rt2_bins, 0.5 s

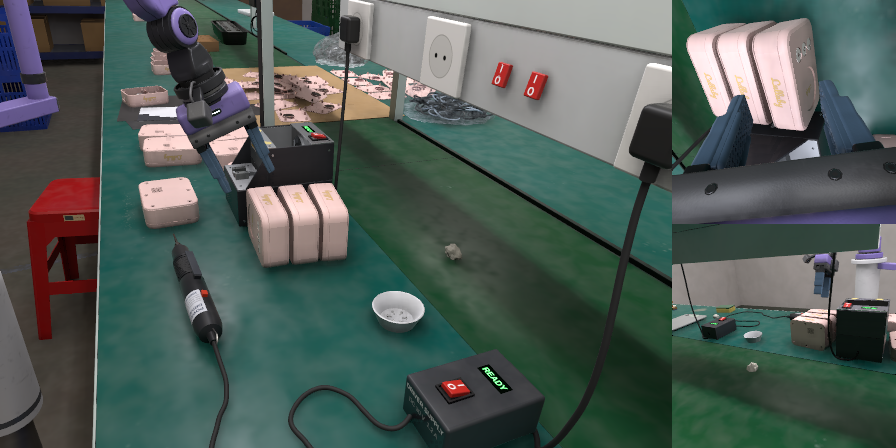R 375 233 153, 29 25 -92, -69 -61 -38, 60. Camera 755 -351 441, -32 82 -47, 92 39 4

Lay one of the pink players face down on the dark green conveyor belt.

0 132 145 120 132 124 132 92
